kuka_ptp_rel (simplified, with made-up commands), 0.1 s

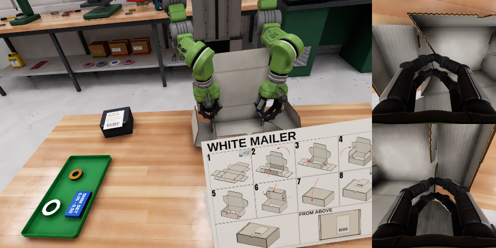R joints -13 -2 38 64 136 139 -133, 452 -73 95, -18 12 -98, 7 -99 -13, 0, tips 19 -5 147, 18 8 148, -18 7 148, -18 -5 148. L joints -4 -14 47 65 149 117 -121, 475 132 78, 3 -14 -99, 4 -99 14, 0, tips 18 5 146, 18 -3 145, -18 -7 147, -18 4 147. Torso joints 822. Base. Camera 1128 -104 601, -77 -8 -63, -2 99 -10

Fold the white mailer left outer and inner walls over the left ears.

R: PTP_REL {A1 0.04, A2 0.13, A3 -0.46, A4 0.00, A5 0.41, A6 -0.59, A7 0.33}
R: SET_ring({ring_x 0.0, ring_y -0.9, ring_z -0.1})
